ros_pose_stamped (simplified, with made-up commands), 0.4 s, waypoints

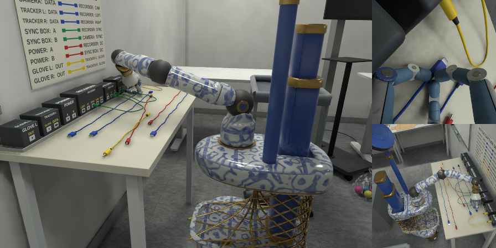R 604 -295 807, -11 -58 -81, -93 -22 29, 7, tips 0 -13 133, 8 5 133, -10 6 132. Base. Camera 74 1070 1156, 18 -92 -35, -98 -19 1
pose: {position: {x: 0.6036, y: -0.2951, z: 0.8071}, orientation: {x: 0.769, y: -0.559, z: 0.130, w: 0.280}}
gripper: {position: 0.0071}
thumb: {thumb_x: 0.0000, thumb_y: -0.0133, thumb_z: 0.1326}
index: {index_x: 0.0082, index_y: 0.0047, index_z: 0.1329}
middle: {middle_x: -0.0101, middle_y: 0.0063, middle_z: 0.1320}
base: {forward: 0.0000, left: 0.0000, turn_left: 0.000}

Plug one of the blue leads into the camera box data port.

pose: {position: {x: 0.6039, y: -0.2946, z: 0.8150}, orientation: {x: 0.770, y: -0.558, z: 0.130, w: 0.281}}
gripper: {position: 0.0003}
thumb: {thumb_x: 0.0000, thumb_y: -0.0081, thumb_z: 0.1305}
index: {index_x: 0.0043, index_y: 0.0028, index_z: 0.1298}
middle: {middle_x: -0.0025, middle_y: 0.0010, middle_z: 0.1289}
base: {forward: 0.0001, left: 0.0000, turn_left: 0.000}
